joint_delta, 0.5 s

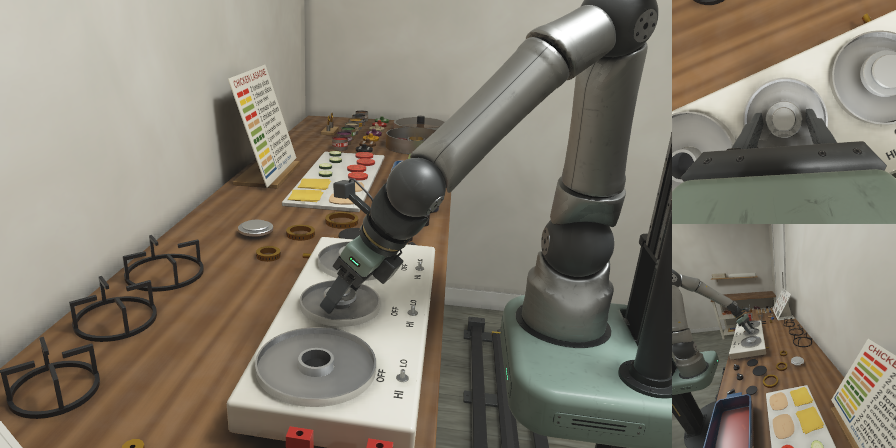R joints -96 10 -57 126 -30 37 83, 416 212 81, 47 -18 -86, -35 -94 0, 61. Torso joints 420. Base. Camera 277 986 518, 17 -91 -38, -98 -19 1

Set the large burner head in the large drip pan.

R524437487462506562424500 B500500500
